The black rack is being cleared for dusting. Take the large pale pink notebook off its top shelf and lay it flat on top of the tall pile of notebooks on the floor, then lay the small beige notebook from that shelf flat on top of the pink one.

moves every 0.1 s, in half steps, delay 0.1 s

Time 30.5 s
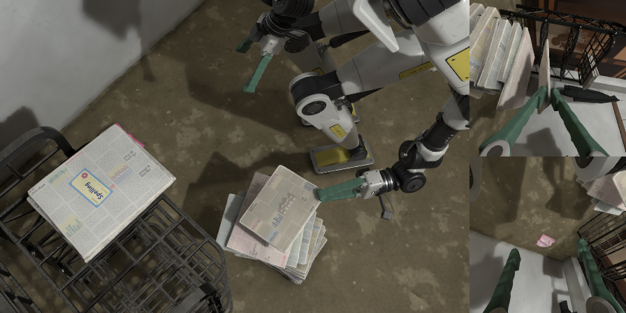C563 R506732431457590494514500401124e510689519 L557770352403507479493400499007e629678375

L502534499503500497500
L500548500501500493500
L500556500500500491500
L500554500501500493500
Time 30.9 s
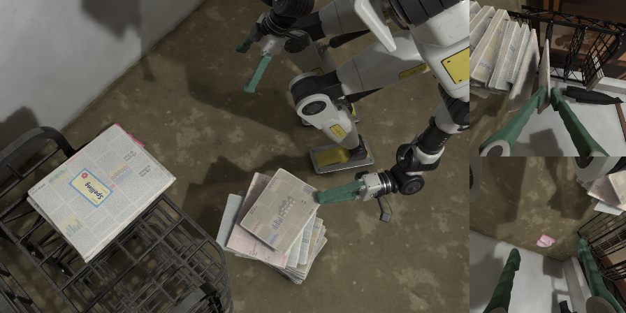C563 R506731431457590494514500401124e510689519 L557778352403511479489401498007e620684374

L502552499502500490500
L500546500502500490500
L500540500502500490500
L500536500
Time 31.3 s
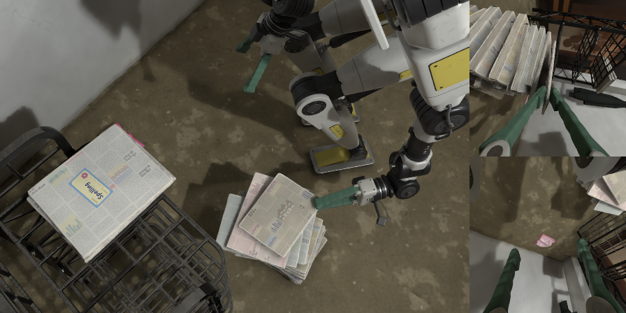C563 R506731431457590494514500401124e510689519 L557788352404516479484401497007e607690372

L502530499501500493514e467514488
L499518498501500493500e501500497
L504510500e509496500
Le503498501
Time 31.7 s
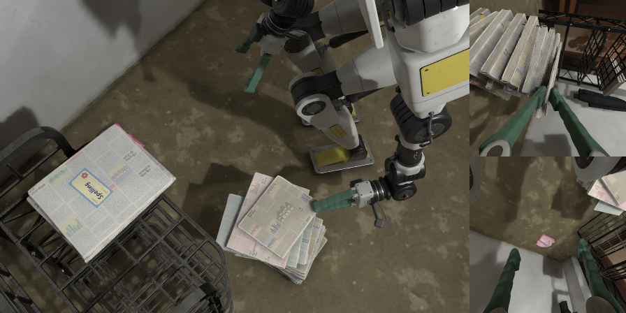C563 R506732431457590494514500401124e510690519 L557793352404520479481402496010e602693370

hold
hold
hold
hold
